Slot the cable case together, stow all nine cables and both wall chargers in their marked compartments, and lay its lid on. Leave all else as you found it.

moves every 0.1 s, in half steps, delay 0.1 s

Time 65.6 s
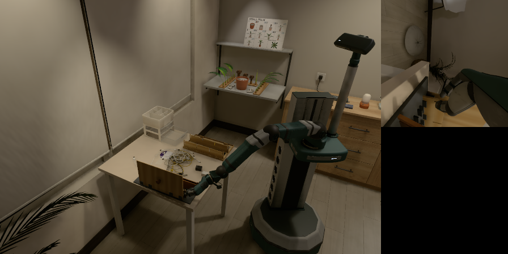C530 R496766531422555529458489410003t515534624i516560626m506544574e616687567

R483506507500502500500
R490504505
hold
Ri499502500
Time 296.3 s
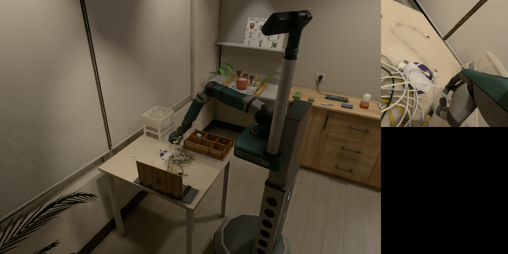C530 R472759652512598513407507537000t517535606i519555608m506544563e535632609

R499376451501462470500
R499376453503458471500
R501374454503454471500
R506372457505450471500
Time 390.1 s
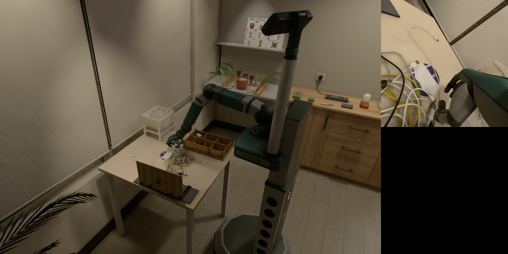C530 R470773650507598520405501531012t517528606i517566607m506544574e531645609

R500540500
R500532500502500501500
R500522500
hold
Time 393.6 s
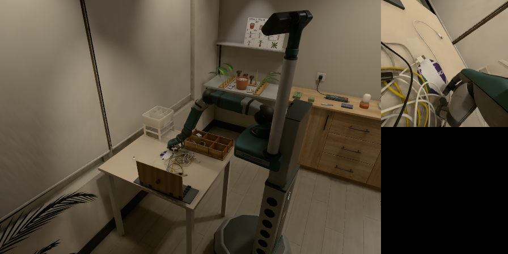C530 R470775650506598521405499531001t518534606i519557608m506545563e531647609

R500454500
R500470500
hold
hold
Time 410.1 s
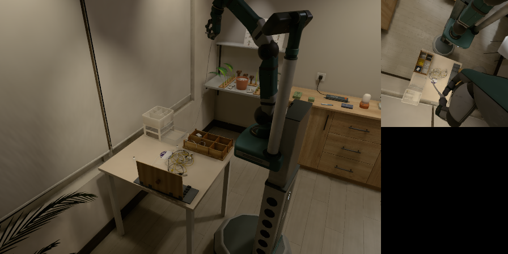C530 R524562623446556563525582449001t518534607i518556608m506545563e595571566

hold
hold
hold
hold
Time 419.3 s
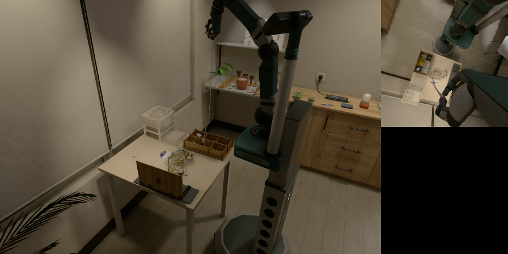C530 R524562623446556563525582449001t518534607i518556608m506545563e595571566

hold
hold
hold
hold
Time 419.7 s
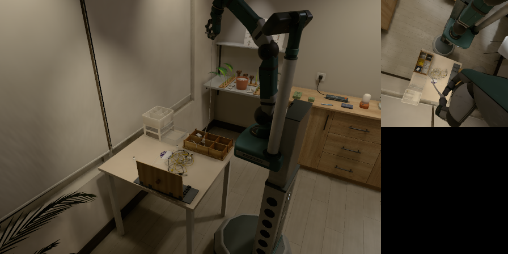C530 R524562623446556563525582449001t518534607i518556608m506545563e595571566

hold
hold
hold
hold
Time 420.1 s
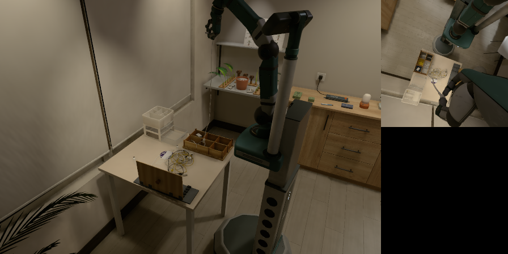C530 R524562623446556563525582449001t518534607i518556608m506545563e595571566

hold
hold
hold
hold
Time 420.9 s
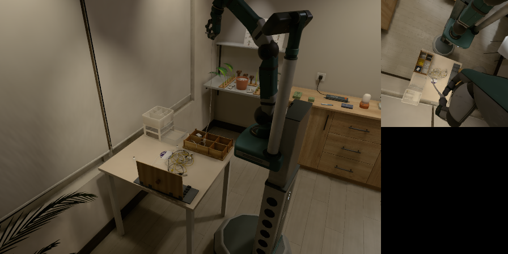C530 R524562623446556563525582449001t518534607i518556608m506545563e595571566

hold
hold
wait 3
R493506512
R485512526499502497500
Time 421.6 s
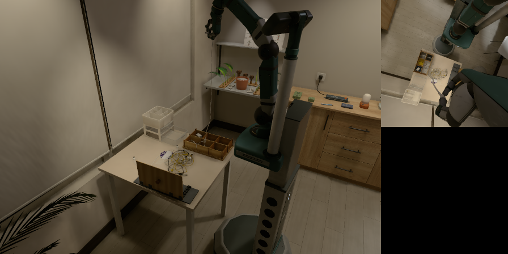C530 R524562623446556563525582449001t518534607i518556608m506545563e594571567

R478518534499504497500
R478518534498506499500
R482516531498504499500
R484516532499504497500
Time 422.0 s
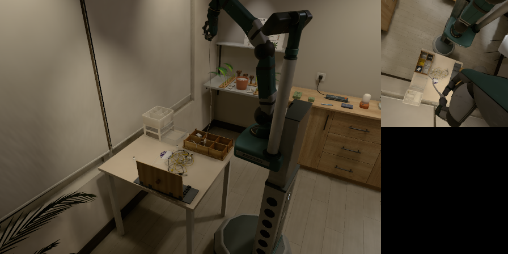C530 R519565630448557564525581447001t518534607i518556608m506545563e589572571

R483518534499504497500
R480518535
R482516531498504499500
R482516531498504499500
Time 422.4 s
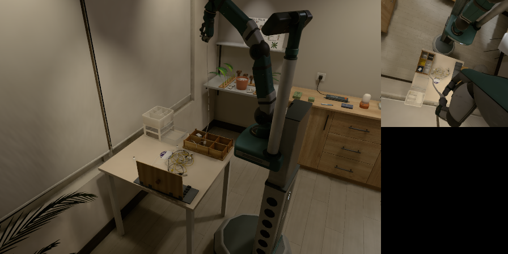C530 R516569636450558564525581446001t518534607i518556608m506545563e584573575

R481516533499504497500
R481516533
R483516534499502497500
R484516532498504499500
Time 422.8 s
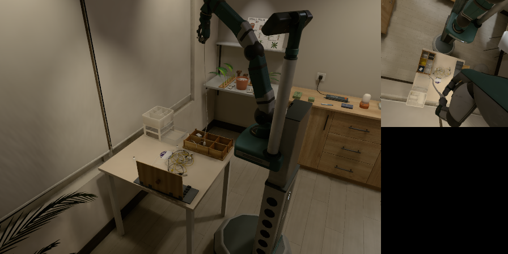C530 R512572642453560565525580445001t518534607i518556608m506545563e580575579

R482518531498504499500
R483520529499502497500
R489534519495500493500
R496550507491500488500
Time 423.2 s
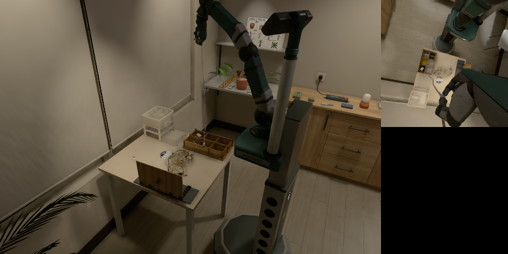C530 R508576649455562565525578443001t518534607i518556608m506545563e573578585

R500560500487502486500
R503556499489502487500
R502538501493500492500
hold
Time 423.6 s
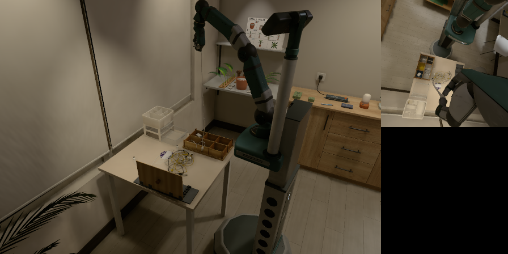C530 R508587649461570560531572438001t518534607i518556608m506545563e574578585

hold
hold
hold
hold
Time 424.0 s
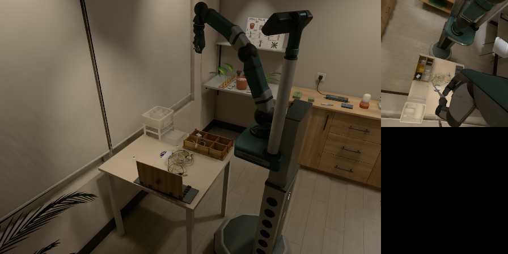C530 R508589649462571559532570437001t518534607i518556608m506545563e574578585

R500500500498500499500
hold
hold
R500500500500500500500
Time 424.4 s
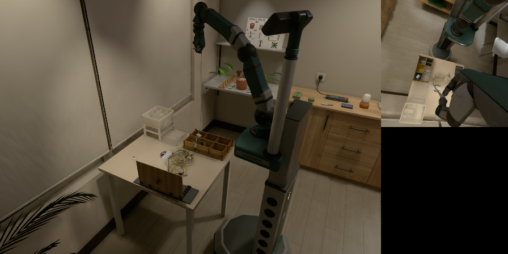C530 R508589649462571559533570436001t518534607i518556608m506545563e573579586

hold
hold
hold
hold
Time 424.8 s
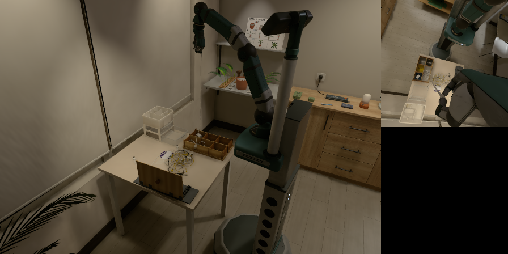C530 R508589649462571559533570436001t518534607i518556608m506545563e573579585

R498488503502500504500
R496476507506500506500
R497470510507500508500
R497470510507502508500
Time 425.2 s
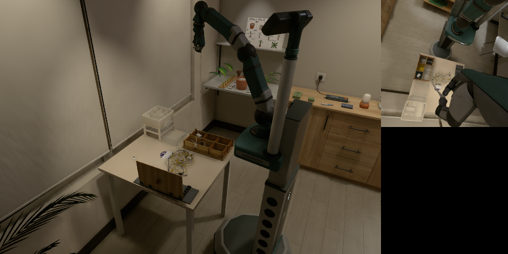C530 R508586650460569561531572438001t518534607i518556608m506545563e573579586

R497468510507502508500
R494470510506500506500
R494470510506500506500
R496472511508502507500
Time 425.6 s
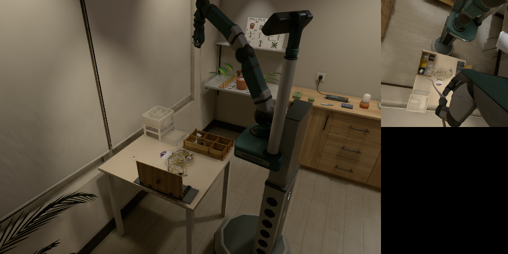C530 R507580652458564564527576441001t518534607i518556608m506545563e570581588

R499482506
hold
R499500502500500500500
R499500502
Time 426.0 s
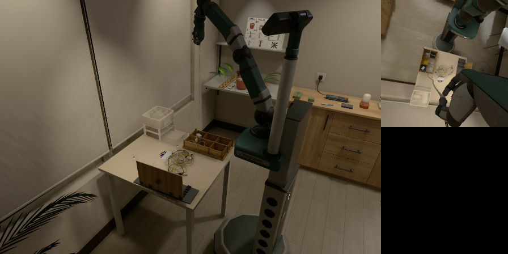C530 R506576653456561566524579443001t518534607i518556608m506545563e568582591

hold
hold
hold
hold
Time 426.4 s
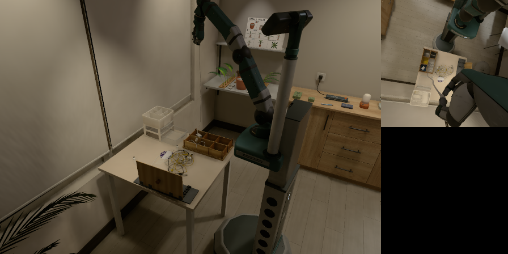C530 R506576653456561566524578443001t518534607i519556608m506545563e568583591

hold
hold
hold
hold
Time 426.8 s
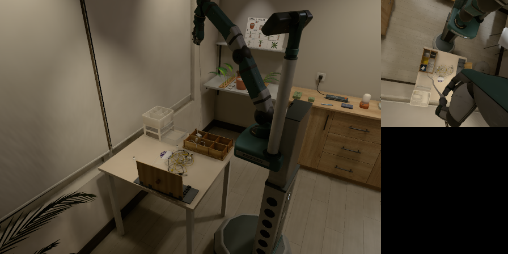C530 R506576653456561566524578443001t518534607i518556608m506545563e568583591

hold
hold
hold
R503500511502502501500
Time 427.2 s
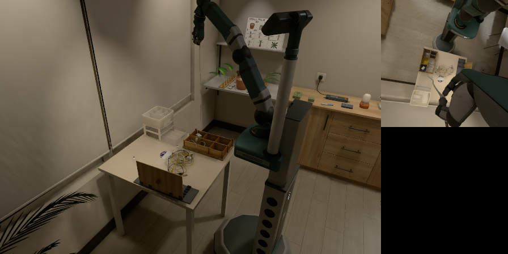C530 R506576653456561566524578443001t518534607i518556608m506545563e568583591

R504502521502504501500
R507504527502504501500
R507504527502506501500
R507504527502508504500
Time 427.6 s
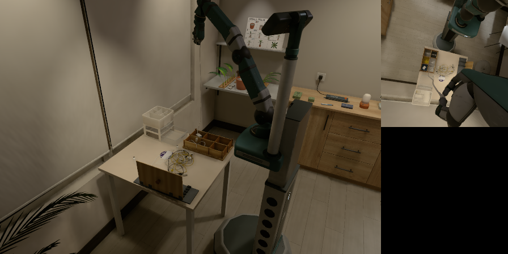C530 R507577657457560567522579443001t518534607i519556608m506545563e567584593

R506506526501510503500
R503514527498514503500
R496522528495522504500
R491530523493528505500
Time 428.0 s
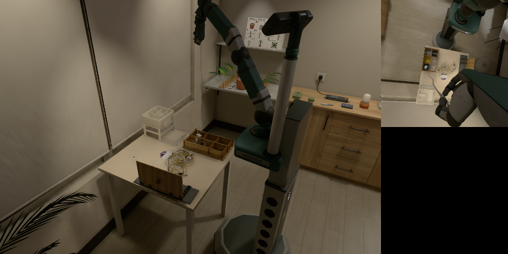C530 R508578662461559570516580442001t518534607i519556608m506545563e567585595

R488532516492534507500
R486534515488550512500
R485532517487566518500
R484528519488580525500
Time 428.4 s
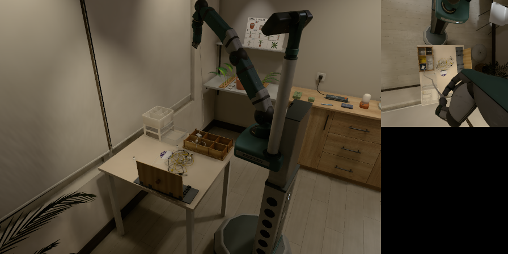C530 R506586667480563575491575435001t518534607i519556608m506545563e564588598

R486522520488590532500
R492516518486594536500
R494514518485594538500
R497518517482592536500
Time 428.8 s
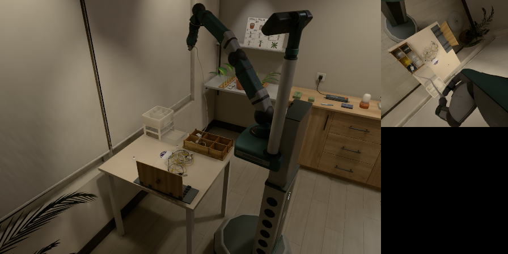C530 R505590670510568573443564448001t518534607i519556608m506545563e564589599

R504524514478586529500
R514536499476558509500
R524546486476526490500
R530552480475508479500
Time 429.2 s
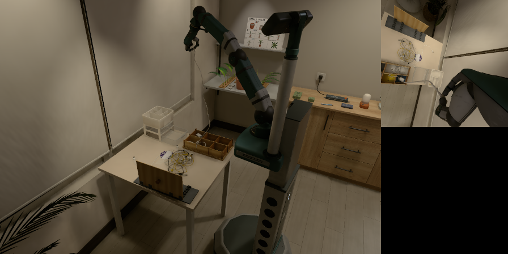C530 R508597671534582547413546483001t518534607i519556608m506545563e565589601

R534552478475502476500
R539558476477502480500
R544562472483502485500
R551562467490502490500
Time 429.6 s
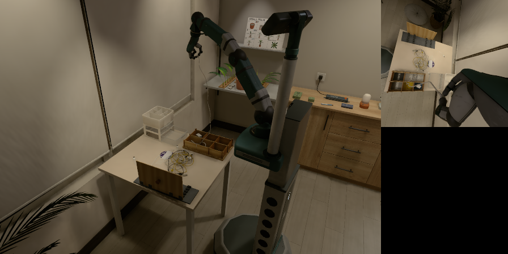C530 R516609667547582532420555476001t518534607i519556608m506545563e569586598

R555562465492502493500
R553564468494502494500
R550566469494502494500
R551566467494502494500
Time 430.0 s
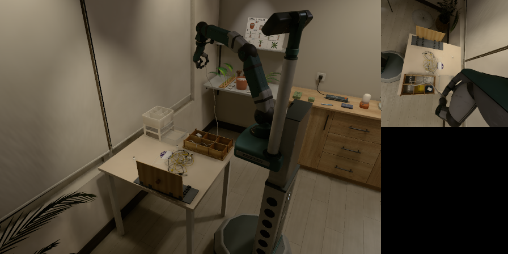C530 R526620660551581528422558474001t518534607i519556608m506545563e577579590

R550560469494502494500
R533538480
hold
hold
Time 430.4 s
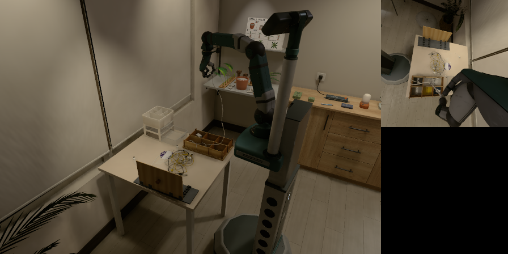C530 R535632654554581524424559473001t518534607i519556608m506545563e584575584

R499498502498500499500
hold
R500500500
hold
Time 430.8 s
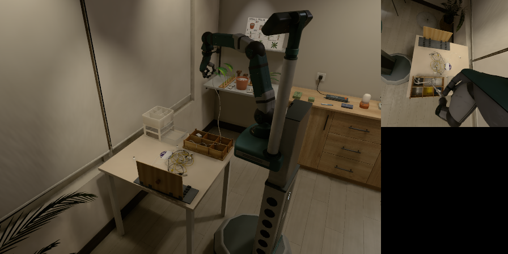C530 R535632655554580524424559473001t518534607i519556608m506545563e583575584

hold
hold
hold
hold
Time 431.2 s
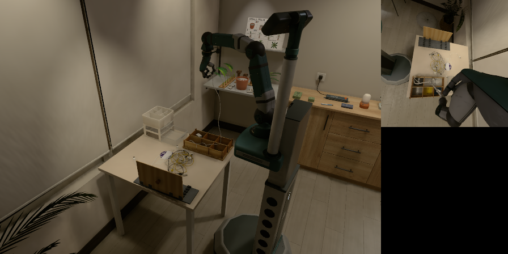C530 R535632654554580524424559473001t518534607i519556608m506545563e583575584

hold
hold
hold
hold
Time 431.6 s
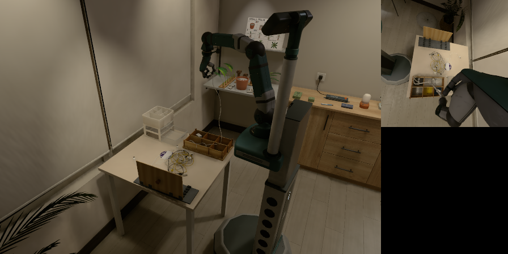C530 R535632654554580524424559473001t518534607i519556608m506545563e583575584

hold
hold
R482536511500498500500
R465572521
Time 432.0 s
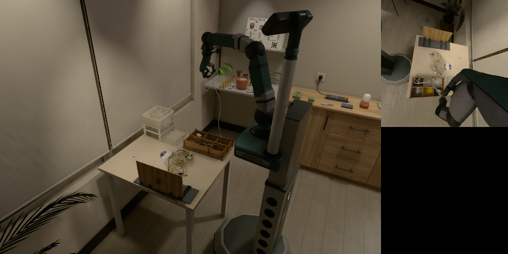C530 R535633655554580524424559473001t518534607i519556608m506545563e583575584

R454592527500496500500
R453592526
R455590522502494501500
R456590523
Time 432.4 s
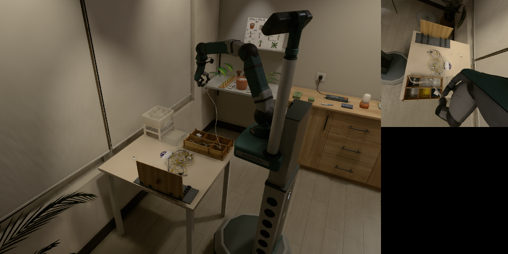C530 R526651660554580525425559471001t518534607i519556608m506545563e576579591

R456592523502496501500
R459594523503498502500
R463594520504502505500
R469596517508506507500
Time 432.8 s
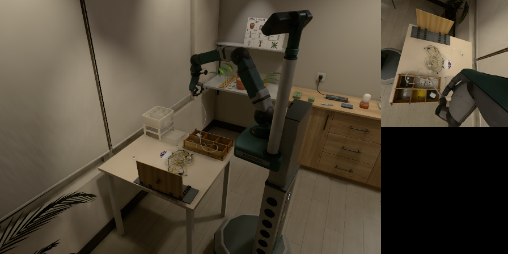C530 R517670665553581527425559470001t518534607i519556608m506545563e568586599

R475600515508510509500
R479600513510514510500
R482600511511514513500
R482602511511514513500
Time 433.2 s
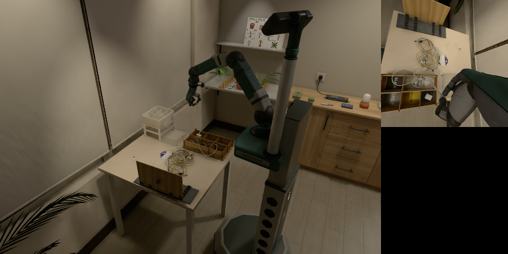C530 R512694668550583527419555481001t518534607i519556608m506545563e561594605

R483600509511516513500
R485600510512518516500
R490598506514520520500
R496596502516522523500
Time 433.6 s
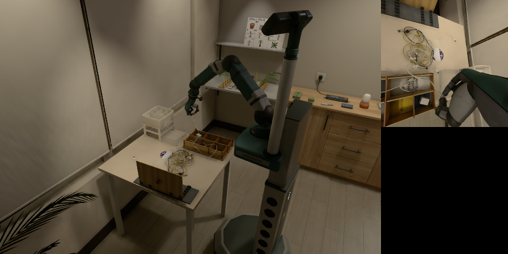C530 R508715670544585527412547495001t518534607i519556608m506545563e557601610

R501592498519524527500
R505590499520526533500
R509590496521528535500
R510590494520528537500
